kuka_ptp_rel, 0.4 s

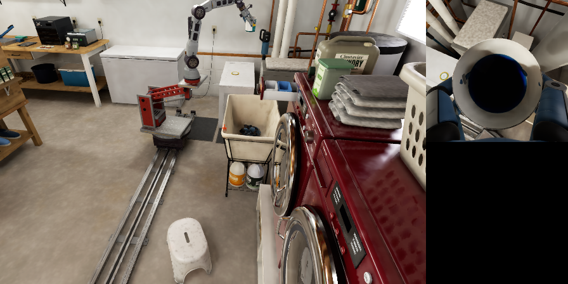R joints -34 5 77 0 61 90, 788 337 1364, 50 34 -80, 56 -83 0, 88, tips 19 -52 147, 18 52 147, -18 51 147, -18 -50 146. Torso joints 374. Base. Camera 1156 -2239 1785, -22 78 -58, 96 28 1

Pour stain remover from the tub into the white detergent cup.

GRIP(72.9)
SET_base({forward 20.7, left -131.2, turn_left -2.35})
